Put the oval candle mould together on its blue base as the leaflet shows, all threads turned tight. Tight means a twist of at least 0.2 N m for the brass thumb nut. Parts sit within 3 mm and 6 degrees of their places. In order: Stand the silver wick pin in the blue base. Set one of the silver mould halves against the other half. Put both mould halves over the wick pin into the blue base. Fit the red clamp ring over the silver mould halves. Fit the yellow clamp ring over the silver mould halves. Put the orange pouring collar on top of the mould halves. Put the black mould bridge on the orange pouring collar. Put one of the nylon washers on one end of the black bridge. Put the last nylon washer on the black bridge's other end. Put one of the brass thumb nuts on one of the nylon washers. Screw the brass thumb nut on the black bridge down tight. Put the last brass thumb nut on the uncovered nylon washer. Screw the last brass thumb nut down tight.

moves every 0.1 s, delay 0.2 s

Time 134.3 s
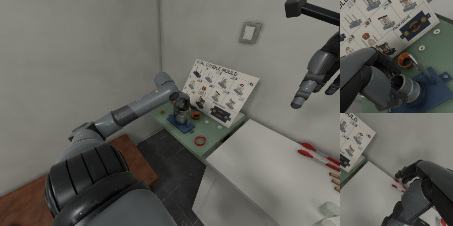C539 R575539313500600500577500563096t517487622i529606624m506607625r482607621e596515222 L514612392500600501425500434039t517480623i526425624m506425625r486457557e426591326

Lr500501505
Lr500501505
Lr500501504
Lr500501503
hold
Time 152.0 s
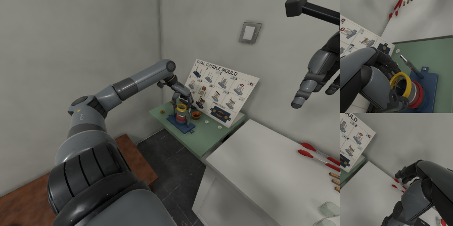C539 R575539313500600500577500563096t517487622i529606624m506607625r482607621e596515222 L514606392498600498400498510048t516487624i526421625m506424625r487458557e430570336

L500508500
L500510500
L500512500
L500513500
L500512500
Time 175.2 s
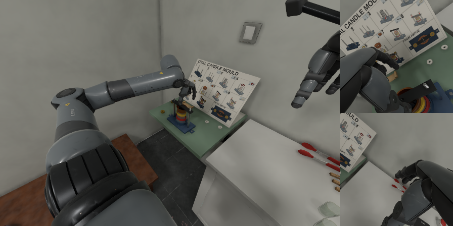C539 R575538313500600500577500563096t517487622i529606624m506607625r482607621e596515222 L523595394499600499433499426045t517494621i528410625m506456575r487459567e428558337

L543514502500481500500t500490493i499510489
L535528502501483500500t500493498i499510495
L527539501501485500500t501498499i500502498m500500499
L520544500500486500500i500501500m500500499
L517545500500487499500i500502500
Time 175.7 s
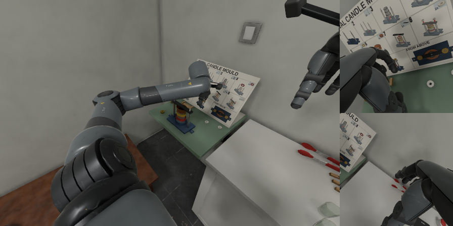C539 R575539313500600500577500563096t517487622i529606623m506607625r482607621e596515222 L544605395499600499461499408021t517479608i526427609m506456575r487459567e450574345

L515544501501488499500t500496499i499507498m500500498r500500498
L513540500501490500500t499500500i500501500m500500501r500501500
L507531500t500499500i500501500m500500501
L502520500t501496499i500504499m500500499r500500499
L499509499500499499500t500500501i500500501m500500501r500500501
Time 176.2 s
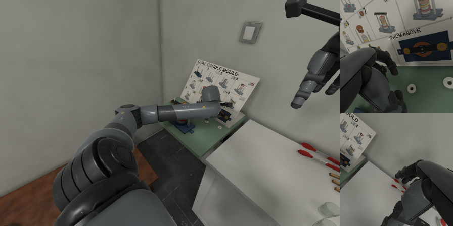C539 R575539313500600500577500563096t517487622i529606624m506607625r482607621e596515222 L552628395500600499482499402019t517478607i526430608m506456574r487460566e461586343

Lt500500501i500499501m500500501
L500499500500500500500m500500501r500500501
Li500499500
L501502500e500498501
L501509500e501500500
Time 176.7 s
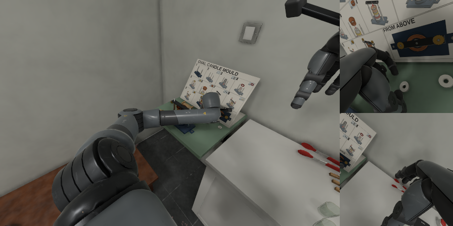C539 R575539313500600500577500563096t517487622i529606623m506607625r482607621e596516222 L553631395500600499483500401018t517477608i526430609m506456575r487460567e461587342

L501514500e501503499
L501516499
L501512500
L500506500
hold
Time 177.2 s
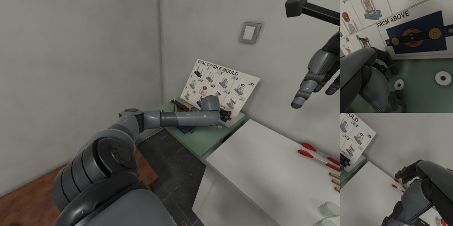C539 R575539313500600500577500563096t517487622i529606624m506607625r482607621e596515222 L553637395500600499483499401018t517477608i526430609m506456575r487460567e462588342

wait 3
Lt500500499
L500501499t500497500i500503500
Lt500495500i500505500
hold
Li500505500
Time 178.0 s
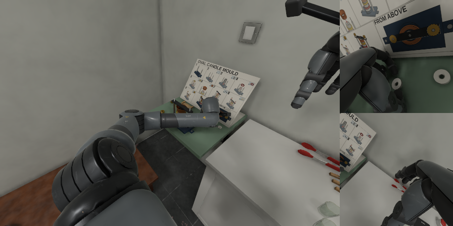C539 R575539313500600500577500563096t517487622i529606623m506607625r482607621e596515222 L553638395500600500483500401014t518475608i526432609m506456575r487460567e462588342

Li500505500
Lt500498500i500505500
Lt500498500i500505500
Lt500501500i500501500
Lt500499499i500502499m500500498r500500499
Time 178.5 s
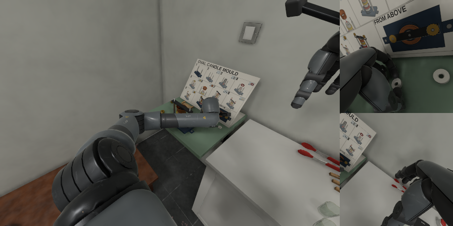C539 R575539313500600500577500563096t517487622i529606624m506607625r482607621e596515222 L553638395500600499483499401008t518472608i525439609m506456575r487460567e462588342

Lt500497498i500502498m500500497r500500497
Lt500496499i500503499m500500497
Lm500500497r500500497
Lm500500497r500500497
Lm500500497r500500497
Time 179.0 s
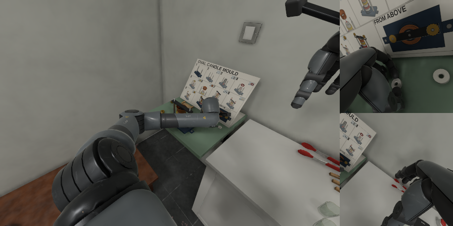C539 R575539313500600500577500563096t517487622i529606624m506607625r482607621e596515222 L553638395500600499483500401008t517471607i525439609m506456571r487460564e462588342

Lt501497499i500504498m500500497r500500497
L500500500m500500497r500499498
L500497500m500500497r500499498
L499492500
L498484500
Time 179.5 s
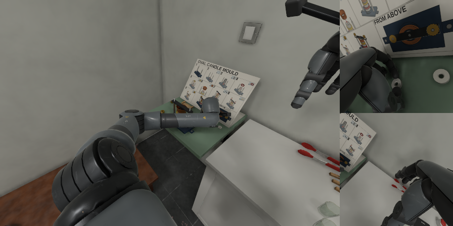C539 R575539313500600500577500563096t517487622i529606624m506607625r482607621e596515222 L553637395500600499483499401007t517471607i525439609m506456567r487459560e462588342

L497476501r500499499
L491466502
L484458503500499500500
L481453504
L480452504500499501500e486477505
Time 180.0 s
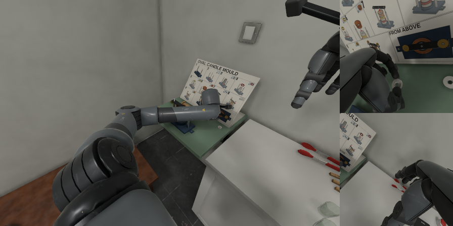C539 R575539313500600500577500563096t517487622i529606623m506607625r482607621e596515222 L549622396500600500484500401007t517471607i525439609m506456566r487458558e457583344

L479452504500498501500e485475504
L476454504
L467465506499498500500
L457477509500498500500
L451489510500498500500
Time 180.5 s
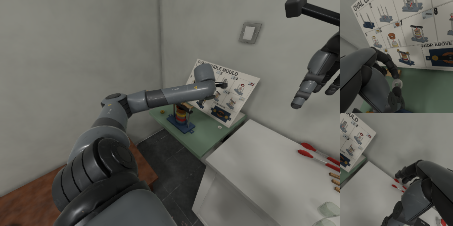C539 R575539313500600500577500563096t517487622i529606623m506607625r482607621e596516222 L537600398500600500486500401007t517471607i525439609m506456566r487458558e450573345

L449497510499498500500
L450500510500498501500
L455501509500498501500
R501500499 L469506506
L482510504
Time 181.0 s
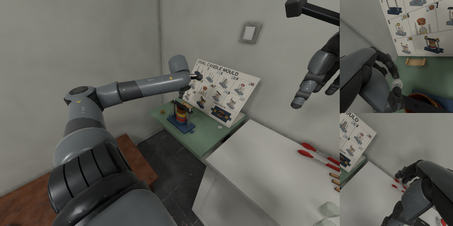C539 R575539313500600500577500563096t517487622i529606624m506607625r482607621e596516222 L509596404500600500490500400007t517471608i525439609m506456566r487458558e427561336

L492508502
hold
hold
hold
L499499500498499498500
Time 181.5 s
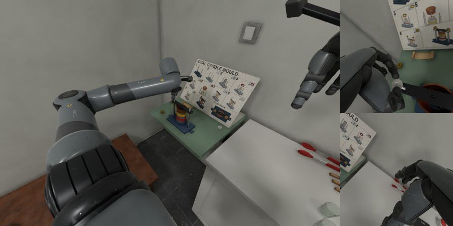C539 R575539313500600500577500563096t517487622i529606624m506607625r482607621e596516222 L504599405500600499491499400007t517471608i525439609m506456566r487458558e423563333

L499499500495499496500
L499500500494500495500
L500501500495500496500
L500503500
R500500500 L500506500499500499500
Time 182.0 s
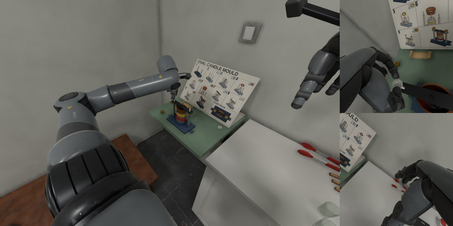C539 R575539313500600500577500563096t517487622i529606623m506607625r482607621e596516222 L503599405506600492491493401007t517471608i525439609m506456566r487458558e424565333

L500508500
L500508500
L500510500
L500511500
L500507500
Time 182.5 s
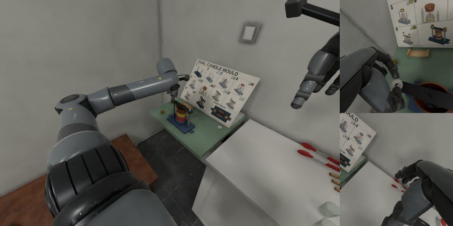C539 R575539313500600500577500563096t517487622i529606623m506607625r482607621e596516222 L504602405507599491491491401007t517471608i525439609m506456566r487458558e423567333

hold
L500500499
hold
Lt501498499i500503499
Lt500499500i500501500
Lt500501500i500499500
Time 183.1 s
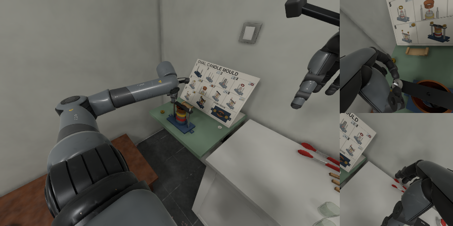C539 R575539313500600500577500563096t517487622i529606623m506607625r482607621e596516222 L504605405507599491491492401007t517471608i525439609m506456566r487458558e423568333

Lt500502500i500498500
Lt500503500i500497500
Lt500503500i501494500m500500504r500501503
Lm500500506r500501505
Lm500500506r500501506
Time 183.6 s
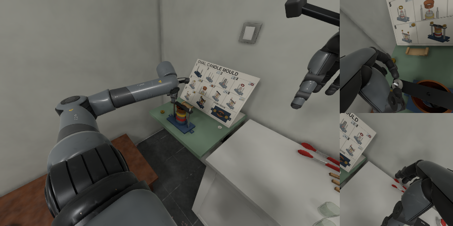C539 R575539313500600500577500563096t517487622i529606623m506607625r482607621e596516222 L504605405507599491491492401012t517474608i526436609m506456566r487458559e423568333

Li500499500m500500505r500501505
Lr500501504
Lm500500502
Lr500500501
Lm500500501
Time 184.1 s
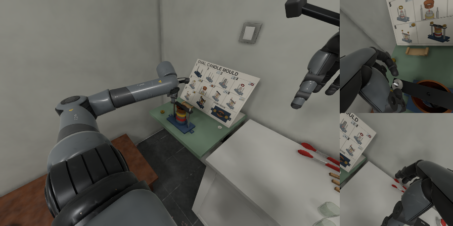C539 R575539313500600500577500563096t517487622i529606624m506607625r482607621e596516222 L504605405507599491491492401014t517475608i526433609m506456574r487460566e423568333

L500498500
L500489500
L502479499t500503500i500497500
L515476495501498500500
L529478490501495501500t500502500
L539487487501493502500
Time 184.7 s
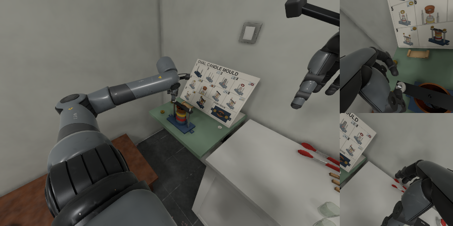C539 R575539313500600500577500563096t517487622i529606624m506607625r482607621e596516222 L505599405507599491492492401016t517476607i526431609m506456575r487460566e424566333

L545496485501492502500
L548500484502492501500
L548500484502492501500
L547501484501492501500
L547503484501492501500
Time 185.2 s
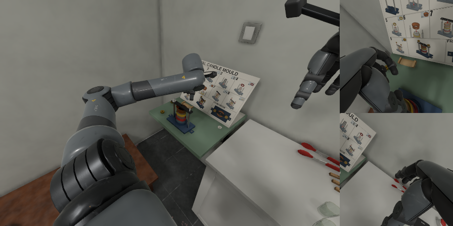C539 R575539313500600500577500563096t517487622i529606624m506607625r482607621e596515222 L530595396505600495508495400018t517477607i526430609m506456575r487460566e445567345

L546510484502492501500
L543519486502492502500
L536530488501493502500
L531537490501494501500
L527540491501494501500e528516493
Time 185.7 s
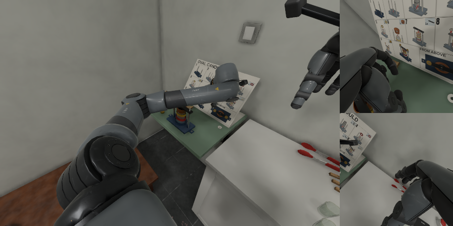C539 R575539313500600500577500563096t517487622i529606624m506607625r482607621e596515222 L554603388502600498523497403018t517477607i526430609m506456575r487460566e471576347

L525541491501494501500e526514492
L524541492501494500500e526514491
L522538493501495500500e525513490
L514531495501497500500
L505523498500499500500
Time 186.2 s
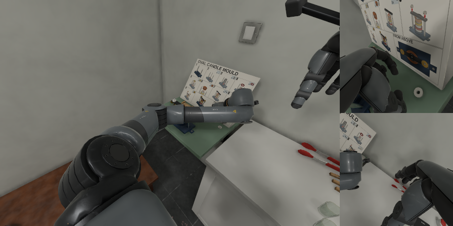C539 R575539313500600500577500563096t517487622i529606624m506607625r482607621e596515222 L568625384500600500534500406018t517477607i526430609m506456575r487460566e487583342

L500512500
hold
L499500499
hold
L500501500
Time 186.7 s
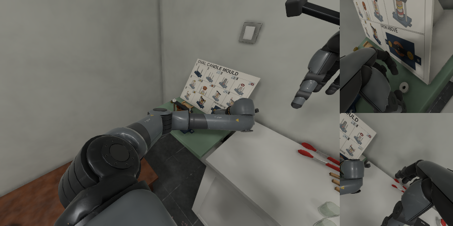C539 R575539313500600500577500563096t517487622i529606624m506607625r482607621e596515222 L569631383500600500534500406018t517477607i526430609m506456575r487460566e488586341

L500507500
L501514500
L501516500
L500514500
L500508500
